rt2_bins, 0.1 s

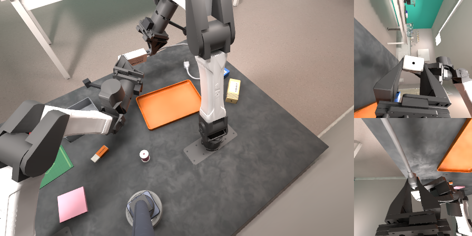R 454 -315 129, 17 53 -83, -98 3 -18, 19. L 456 -184 132, 71 -70 4, -19 -13 97, 45. Camera -104 -39 630, 43 -30 -85, -57 -82 0

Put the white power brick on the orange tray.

0 128 129 128 129 128 128 226 128 128 128 128 128 128 137
